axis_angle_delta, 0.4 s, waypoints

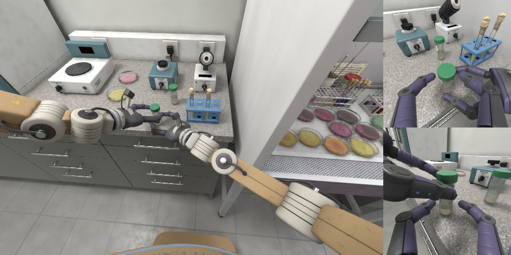R 514 167 33, 63 75 -18, 77 -64 0, 45, tips 0 -31 147, 0 30 147. L 511 177 77, 76 -44 -48, -50 -87 0, 46, tips 0 32 146, 0 -31 147. Camera 97 9 484, 65 5 -76, 8 -100 0

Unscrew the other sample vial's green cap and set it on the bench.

right position: 0.0 0.0 0.0; gripper: 4.5; thumb: 0.0 0.0 0.0; index: 0.0 0.0 0.0
left position: 0.2 0.0 3.6; rotation: 0.54 0.84 0.06 19.0; gripper: 4.7; thumb: 0.0 0.0 0.0; index: 0.0 0.0 0.0
